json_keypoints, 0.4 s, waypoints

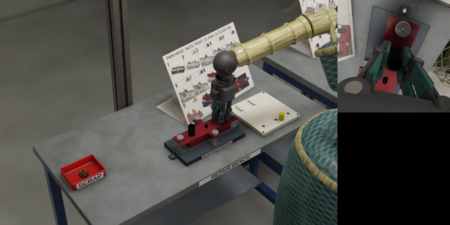R 615 -165 97, 0 0 -100, -99 11 0, 23. Base. Camera -318 967 1211, 59 -54 -60, -68 -73 0
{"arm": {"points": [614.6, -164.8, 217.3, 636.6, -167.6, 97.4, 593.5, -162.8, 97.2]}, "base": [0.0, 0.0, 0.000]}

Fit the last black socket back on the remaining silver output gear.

{"arm": {"points": [615.2, -165.0, 221.0, 625.3, -166.8, 101.0, 605.4, -164.6, 101.0]}}
